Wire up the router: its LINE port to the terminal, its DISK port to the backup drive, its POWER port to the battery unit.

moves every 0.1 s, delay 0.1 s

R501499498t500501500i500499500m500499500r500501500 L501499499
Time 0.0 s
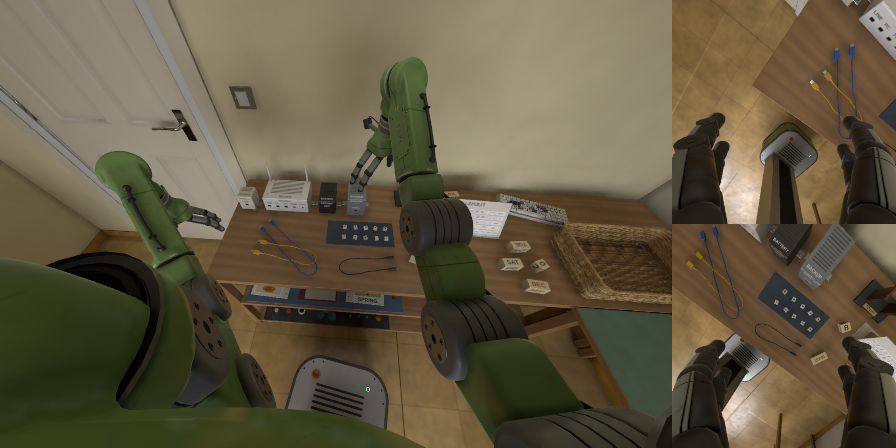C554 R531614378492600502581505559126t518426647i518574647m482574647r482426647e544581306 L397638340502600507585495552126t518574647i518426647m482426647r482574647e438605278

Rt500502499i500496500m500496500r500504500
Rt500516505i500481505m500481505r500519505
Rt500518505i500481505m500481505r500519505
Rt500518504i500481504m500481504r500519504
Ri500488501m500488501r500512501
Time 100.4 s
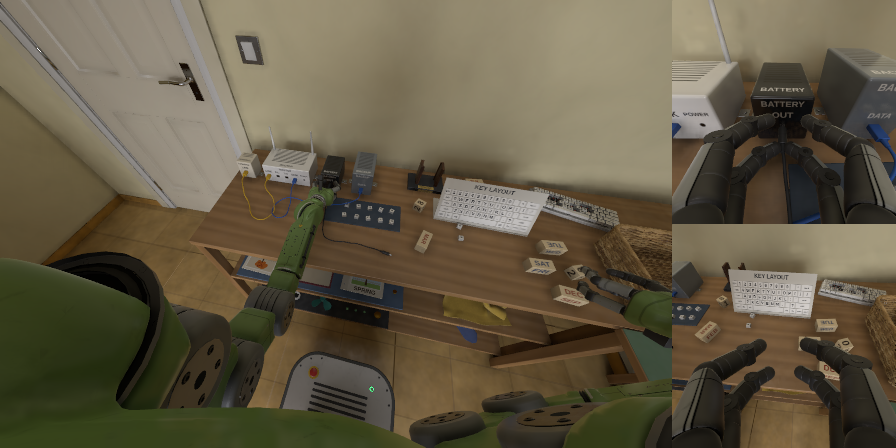C554 R645618298508560580600500490036t518474647i518526647m482520647r482481647e578624236 L493663418521538590597500477028t518526647i518482646m482490647r482508648e463634286

L500497507i500496500r500494498
L501498508i500496500m500505498
L501497509i500496500
L501497510i500496500m500504499
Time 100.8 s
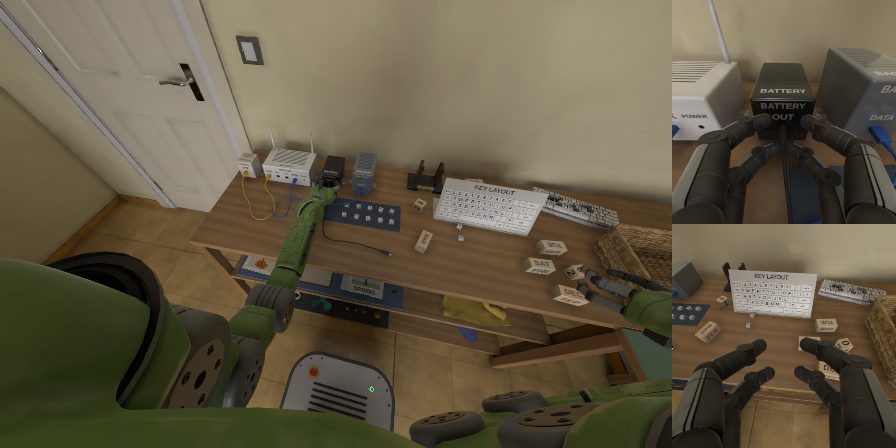C553 R645618299508560580600500490036t518474647i518526647m482520647r482481647e578624237 L493663419521538590597500477033t518526647i518477646m482490646r482508648e463634288

hold
hold
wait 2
L500498504
L499499501
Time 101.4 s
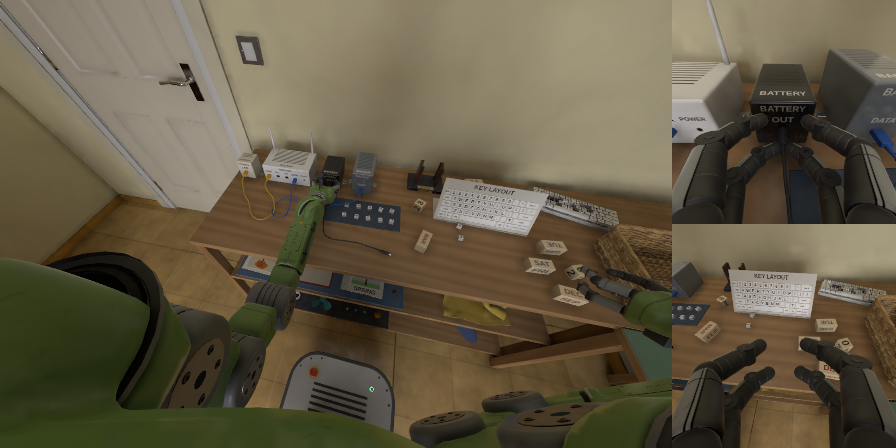C553 R645618299508560580600500490036t518474647i518526647m482520647r482481647e578624237 L493663420521538590597500477036t518526647i518474646m482489646r482508647e463633289

L499500499r500496499
L498501497m500504499
hold
L499500498
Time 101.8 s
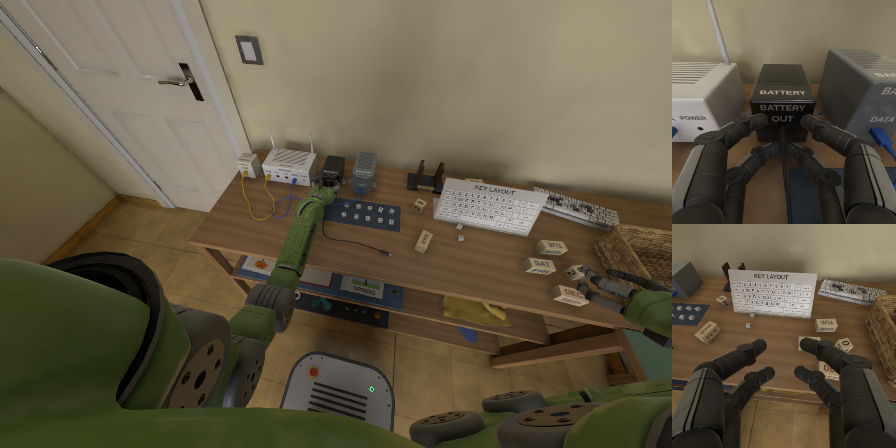C554 R645618298508560579600500490036t518474647i518526647m482520647r482481647e578624236 L493663419521538590597500477036t518526647i518474646m482489647r482508648e463634287

hold
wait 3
Lm500497500r500503500
hold
Lr500503500
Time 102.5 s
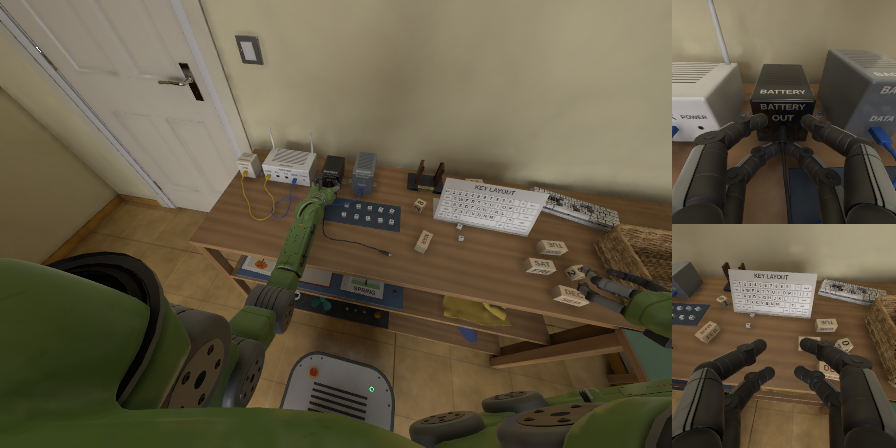C554 R645618298508560579600500490036t518474647i518526647m482520647r482481647e578624236 L493663419521537590597500477036t518526647i518474646m482489647r482509648e463634287

Lm500497499r500503499
Lm500497499r500503499
Lm500496500r500503500
Lm500495500r500503499
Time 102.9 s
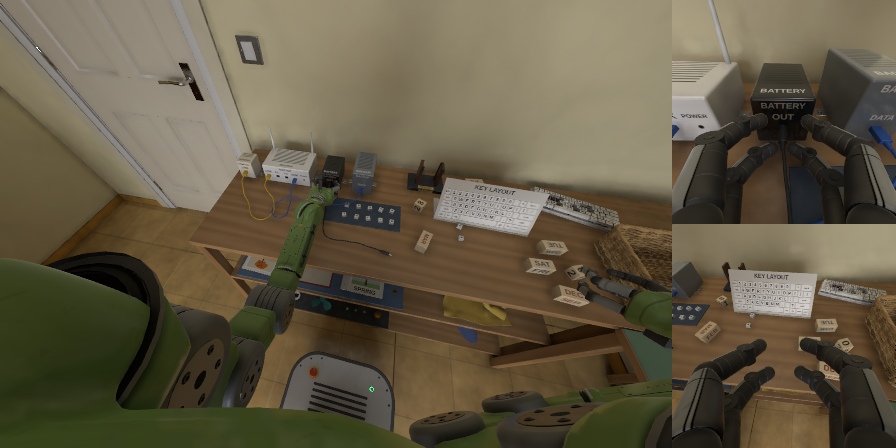C554 R645618298508560579600500490036t518474647i518526647m482520647r482481647e578624236 L493663418521537590597500477036t518526647i518474646m482485646r482512647e463634287

Lr500503499
Lm500498500r500503499
Lr500504500
Lr500504500
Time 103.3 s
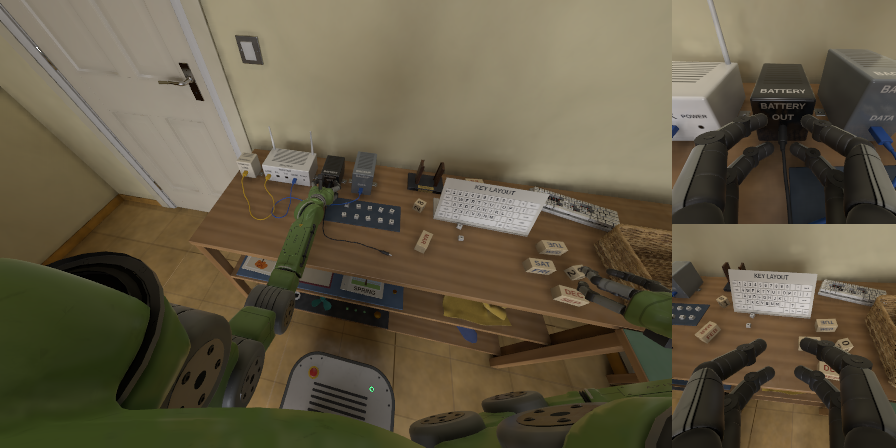C554 R645618298508560579600500490036t518474647i518526647m482520647r482481647e578624236 L493663419521537590597500477037t518526647i518474646m482481646r482516646e463634287

hold
L499497499m500493500r500509500
L498487495t500506500i500494500m500488500r500513500
L498475490500501500500
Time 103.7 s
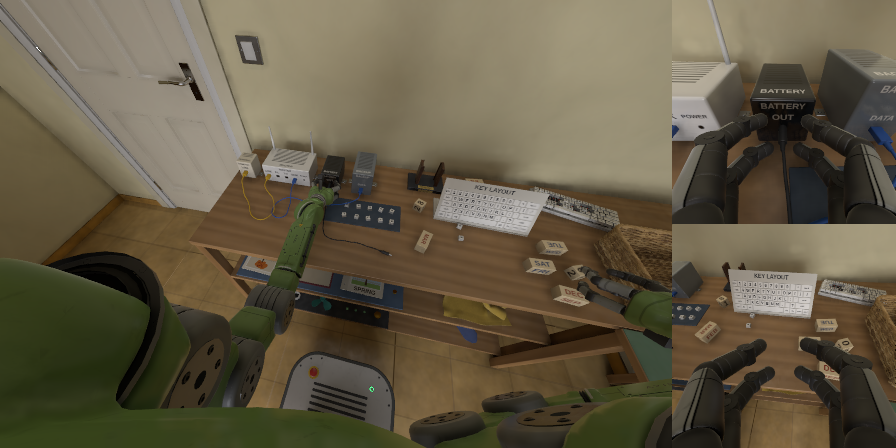C554 R645618298508560579600500490036t518474647i518526647m482520647r482481647e578624236 L493663418521537590597500477037t518526647i518474646m482480646r482520646e463634287

L502467482499505500500
L507467475498509500500t500501500i500498500m500497500
L512479472498514501500e495503485
L517492472498517501500e495505488
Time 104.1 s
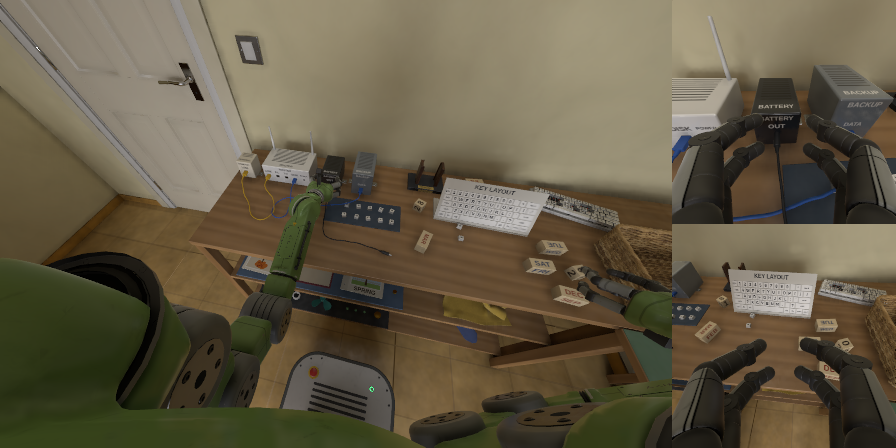C554 R645618298508560580600500490036t518474647i518526647m482520647r482481647e578624236 L495650410529539587595500468048t518532647i518468647m482469646r482531646e461634279

L519500473498519501500e496504491
L520501474498520500500e496502494
L520502474498520501500e497501496
L520501474498519501500e498501498
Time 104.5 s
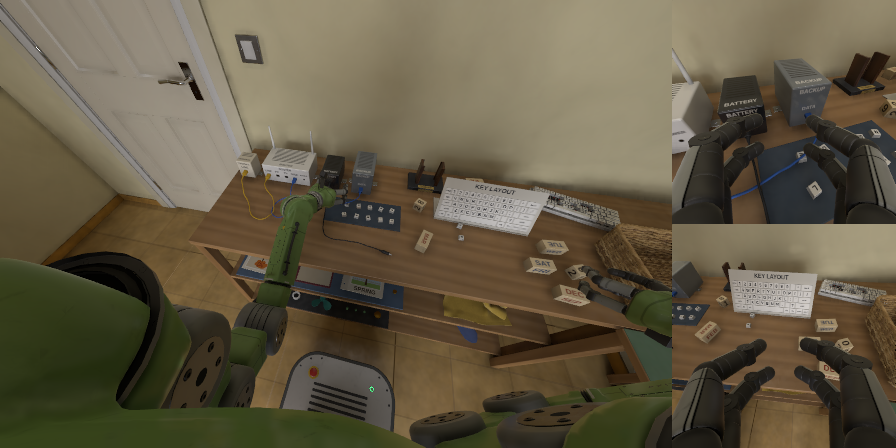C554 R645618298508560579600500490036t518474647i518526647m482520647r482481647e578624236 L502649400548542577585500447047t518532647i518468647m482469646r482532646e460635276

L520502473498519501500e499500500
L520503473498520501500e499500502
L520502473498520502500e500499504
L520502474498520502500
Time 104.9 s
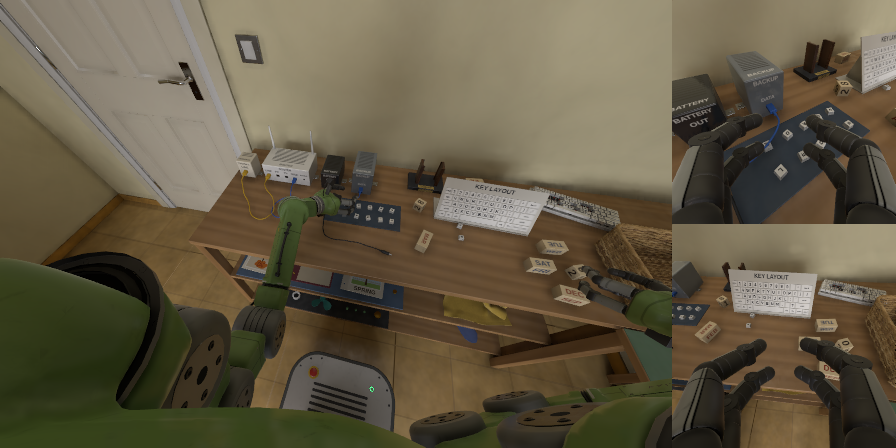C554 R645618298508560579600500490036t518474647i518526647m482520647r482481647e578624236 L512650388566545561568500427047t518532647i518468647m482469646r482532646e459635275

L520502474498520502500
L520503474499519502500
L521503474499519502500
L521503473498520502500
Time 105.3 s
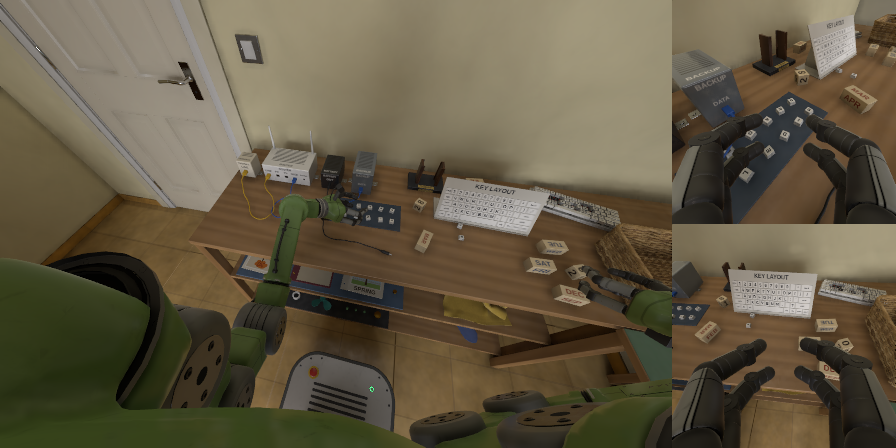C554 R645618298508560579600500490036t518474647i518526647m482520647r482481647e578624236 L521651377578548540546501411047t518532647i518468647m482469646r482532646e459634277

L521502473498520502500
L520502473499519502500
L521502473500519502500
L521502473499519502500
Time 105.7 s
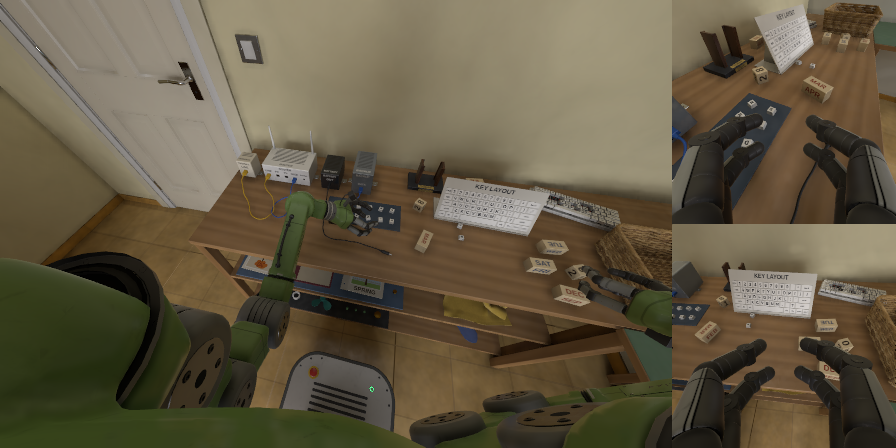C554 R645618298508560579600500490036t518474647i518526647m482520647r482481647e578624236 L530653365584551517520500402047t518532647i518468647m482469646r482532646e461633280

L521502474499519502500
L520502474500519502500
L519502476500518502500
L515501479500515502500
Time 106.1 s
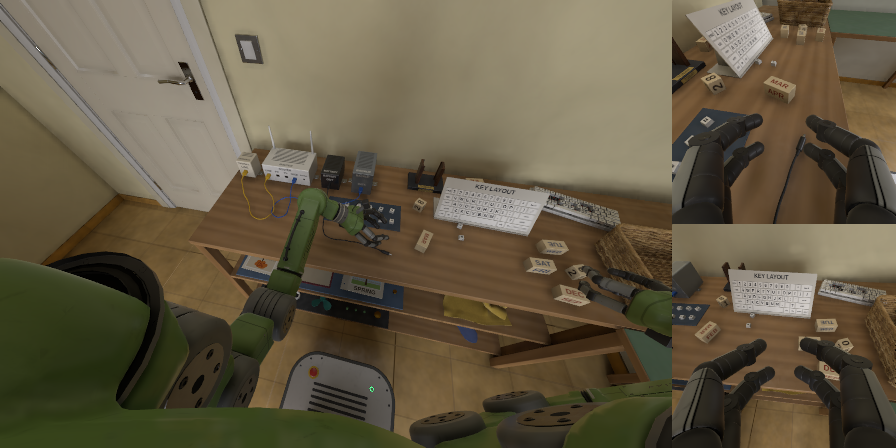C554 R645618298508560579600500490036t518474647i518526647m482520647r482481647e578624236 L539654354584554494493501400047t518532647i518468647m482469646r482532646e464631284

L509500487500509501500
hold
hold
hold
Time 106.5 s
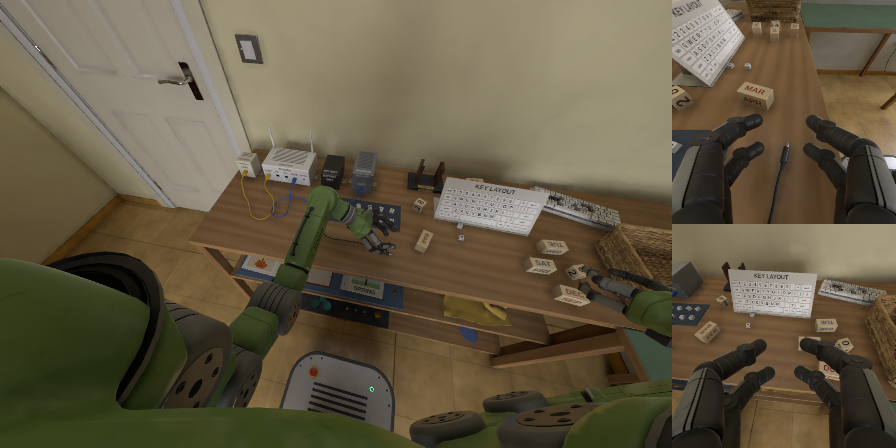C554 R645618298508560579600500490036t518474647i518526647m482520647r482481647e578624236 L543654348581556483479500402047t518532647i518468647m482469646r482532646e467629286

Re496495500 L498507500499500496500t500494500i500506500m500505500r500495500e497497499
L497516499498499491500t500490500i500511500m500510500r500490500
L497524499497499487500t500491498i500513498m500512498r500488498
L497528498497499486500t500499500i500501500m500501500r500499500
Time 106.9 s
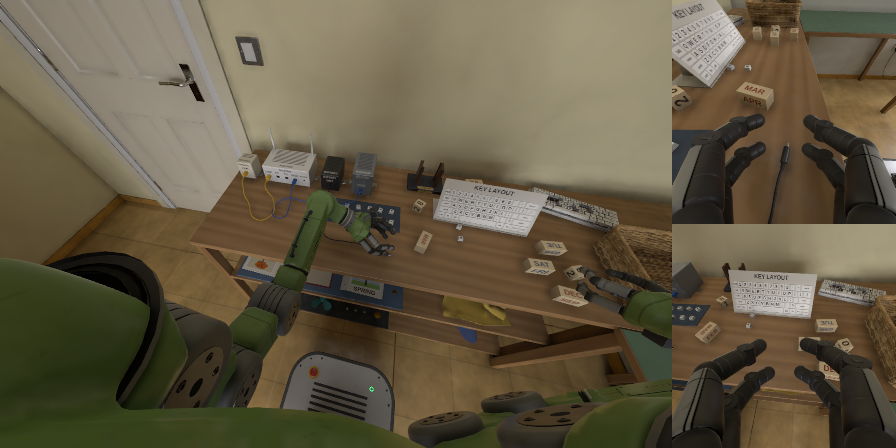C554 R645619298508560580600500491036t518474647i518526647m482520647r482481647e577624236 L543659348585550482479500402038t518527647i518473647m482473647r482528646e466631286

L498522499498499490500t500498500i500502500m500502500r500498500
L500516499t500491497i500513496m500513496r500487496
L501512499500500499500t500477491i500532486m500531486r500469487
L501510499t500500501i500500501m500500501r500501501
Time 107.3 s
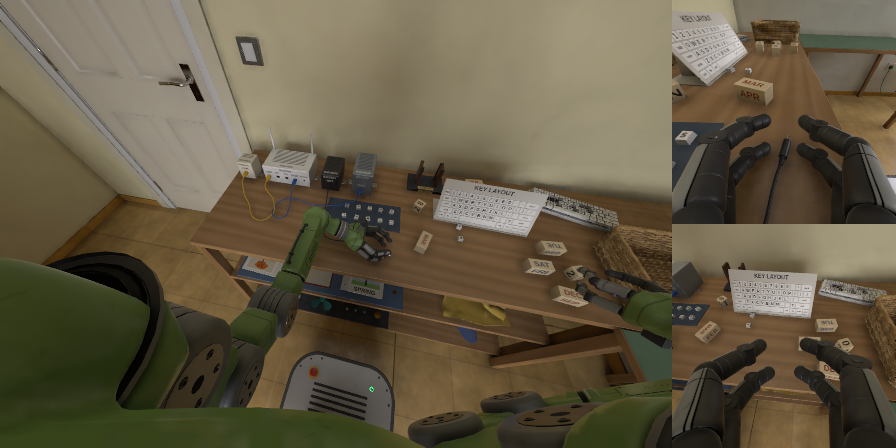C554 R645619298508560579600500490036t518474647i518526647m482520647r482481647e577624236 L543668347591537481480500402025t518521646i518480646m482479646r482521645e465634285

L500506499i500489505m500489505
Lt500512505i500483507m500484507r500514506
Lr500507502
Li500497500m500493502r500505502
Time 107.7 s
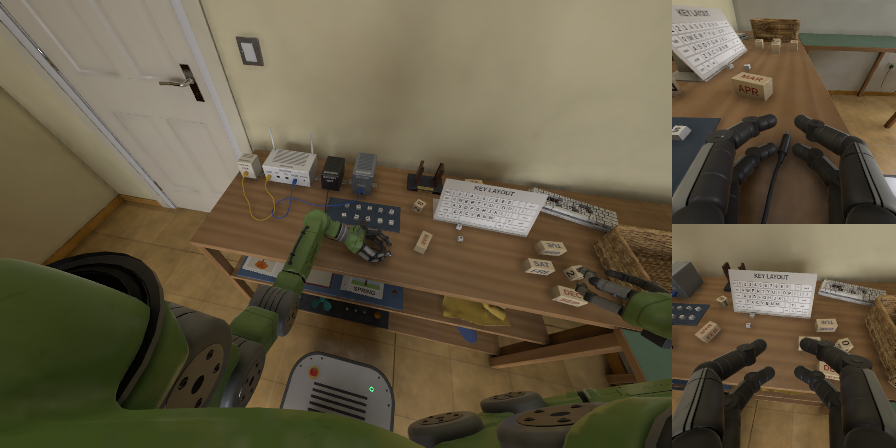C554 R645619298508560579600500490036t518474647i518526647m482520647r482481647e577624236 L543671348591537481480500402022t518520647i518482646m482482646r482519646e465634286

Lm500494501
Lt500498500i500502500m500499501r500500501
L500501499t500494500i500505500m500505500r500495500
L500500499r500494500
Lt500494500i500505500m500507499r500493499
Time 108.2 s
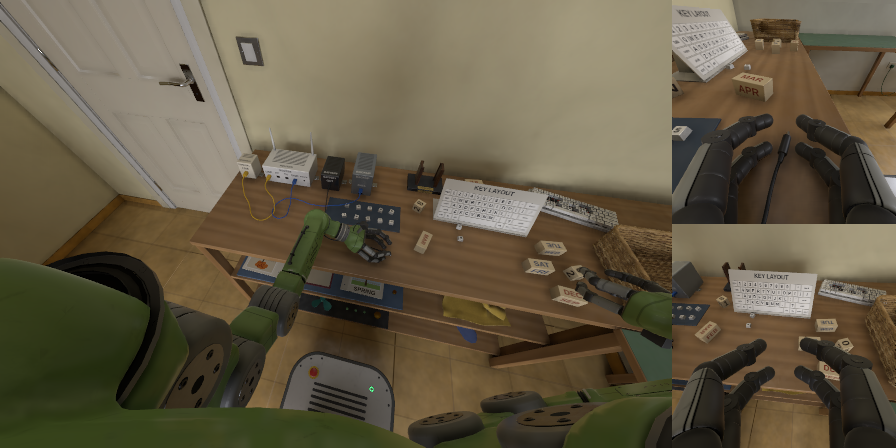C554 R645619298508560579600500490036t518474647i518526647m482520647r482481647e577624236 L543671348591537482480500402023t518519647i518481647m482479647r482521647e465634286

Lt500494500i500505500m500507499r500493499
Lt500494500i500505500m500506500r500494500
Lt500494500i500505500m500506500r500495500
Lt500494500i500505500m500506500r500495500
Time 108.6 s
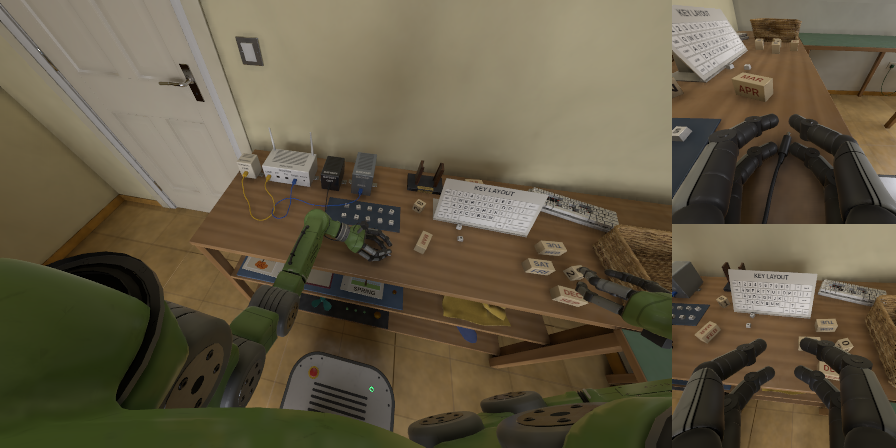C554 R645619298508560579600500490036t518474647i518526647m482520647r482481647e577624236 L544671347591537481480500402007t518510647i518487647m482486647r482513647e465634286

Lt500494500i500505500m500502499r500499499
Li500505500
Lt500499499i500502499m500504498r500496498
Lt500494497i500509496m500512496r500488496
